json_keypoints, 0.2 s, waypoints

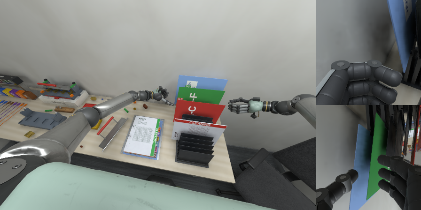R 667 -392 262, 37 82 -45, -91 41 1, 32, tips 0 -26 145, 23 23 147, 0 24 146, -23 23 146. L 752 33 195, 54 -78 -33, -84 -46 -27, 55, tips 0 94 133, 23 22 98, 0 22 98, -23 22 98. Base. Head 10 50. Camera 134 12 797, 63 11 -77, 17 -98 0
{"right": {"points": [622.8, -490.0, 315.8, 690.3, -402.6, 262.1, 643.1, -381.3, 262.6], "thumb": [0.0, -25.8, 144.8], "index": [23.0, 23.3, 146.6], "middle": [0.0, 23.7, 146.1], "ring": [-23.0, 23.0, 146.1]}, "left": {"points": [687.4, 126.8, 234.1, 720.1, 16.0, 184.5, 783.1, 50.7, 204.9], "thumb": [0.0, 94.1, 133.3], "index": [23.0, 21.6, 97.6], "middle": [0.0, 21.7, 97.8], "ring": [-23.0, 21.7, 97.8]}, "base": [0.0, 0.0, 0.000], "head": [0.176, 0.872]}

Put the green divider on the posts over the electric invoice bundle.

{"right": {"points": [632.4, -488.1, 319.9, 700.1, -401.0, 266.1, 653.3, -379.6, 266.5], "thumb": [0.0, -25.9, 144.7], "index": [23.0, 23.0, 146.3], "middle": [0.0, 23.8, 146.1], "ring": [-23.0, 23.4, 146.1]}, "left": {"points": [686.7, 126.7, 234.7, 719.6, 16.1, 185.3, 782.1, 50.5, 205.6], "thumb": [0.0, 93.3, 133.8], "index": [23.0, 21.6, 98.1], "middle": [0.0, 21.7, 98.3], "ring": [-23.0, 21.7, 98.3]}}
